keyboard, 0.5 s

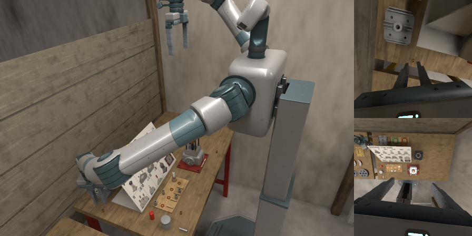R -7 272 1134, 0 100 0, 52 0 86, 128. L -438 900 767, 0 100 0, 100 0 -3, 28. Base. Camera 977, -3 50 86, 100 6 0

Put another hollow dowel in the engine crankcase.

L> f10 w1
